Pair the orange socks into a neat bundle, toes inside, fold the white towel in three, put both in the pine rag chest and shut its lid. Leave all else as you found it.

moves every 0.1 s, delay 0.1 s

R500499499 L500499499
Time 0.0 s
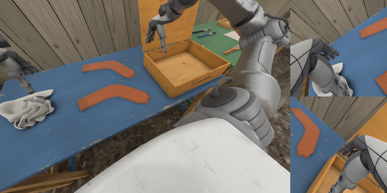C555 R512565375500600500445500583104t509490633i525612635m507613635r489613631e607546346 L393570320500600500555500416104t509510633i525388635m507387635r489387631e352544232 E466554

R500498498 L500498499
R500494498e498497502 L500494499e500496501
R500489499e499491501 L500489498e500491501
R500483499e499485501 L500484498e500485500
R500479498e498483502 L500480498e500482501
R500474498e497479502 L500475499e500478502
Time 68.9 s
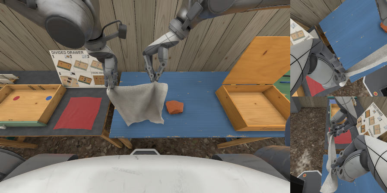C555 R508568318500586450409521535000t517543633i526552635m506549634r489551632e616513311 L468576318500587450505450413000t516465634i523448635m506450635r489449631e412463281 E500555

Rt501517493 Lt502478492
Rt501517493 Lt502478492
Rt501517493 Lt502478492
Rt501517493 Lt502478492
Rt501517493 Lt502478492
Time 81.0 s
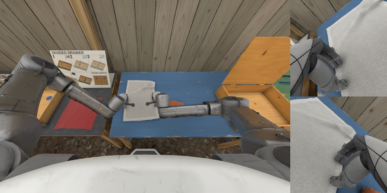C555 R518672355500600500493500600038t514522634i525577635m507576635r488574631e605607307 L462672351500600501507501400037t514477634i524423635m507425635r489424631e394568326 E500555

Rt501506500i500496500m500495500r500495500 Li500504500m500504500r500504500
Ri500496500m500495500r500495500 Lt501496500i500504500m500504500r500504500
Rt500501499i500496500r500495500 Li500504500m500504500r500504500
Ri500496500m500496500r500494500 Li500504500m500504500r500504500
Ri500495500m500496500r500494500 Lt501496500i500504500m500504500r500504500
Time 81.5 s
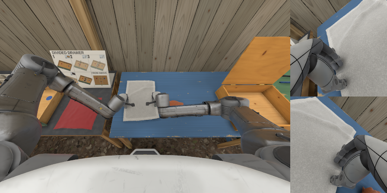C555 R518672355500600500493500600032t514523634i525572635m507570635r489567632e605607307 L462672351500600501507501400032t514477634i524428635m507430635r489430631e394568327 E500555

Rt500501500m500496500r500494500 Lt501495500i500504500m500504500r500504500
Ri500495500m500496500r500494500 Li500504500m500504500r500504500
Ri500495500m500496500r500494500 Lt501494500i500504500m500504500r500504500
Ri500495500m500496500r500494500 Lt501494500i500504500m500504500r500504500
Ri500495500m500496501r500494500 Lt501494500i500504500m500504500r500504500
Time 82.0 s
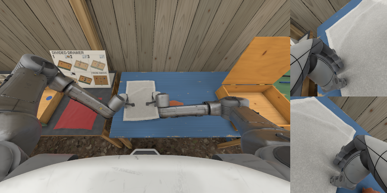C555 R518672355500600501493499600026t514522634i525565635m507564635r489556632e605607307 L462672351500600500507500400023t515474634i524434635m507436635r489437631e394568326 E500555

Ri500495500m500496501r500495500 Lt501493500i500504500m500504500r500504500
Ri500495500m500496500 Lt500498500i500504500m500504500r500504500
Ri500495500m500495500 Li500504500m500505500r500504500
Ri500495500m500495500 Li500505500m500505500r500504500
Ri500495500 Li500505500m500505500r500504500
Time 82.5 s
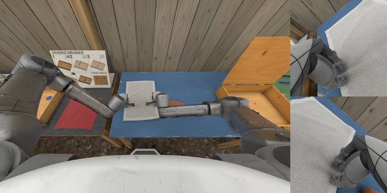C555 R518672355500600501493499600018t514522634i525557636m507557635r489551632e605607307 L462672351500600500507500400015t515473635i524440635m507442635r489443631e394568326 E500555

Ri500495499m500496500 L499504499500500500500i500505500m500505500r500505500
Ri500495499m500496500 Li500505500m499505500r500504500
Rt501506500i500499500m500501500 Li500505500r500503500
Rt501514499i499497499m500500499 Lt501495500i500503500m500501500
Rt502522496i498492497m499497499 Lt502486497i499504498m500503498
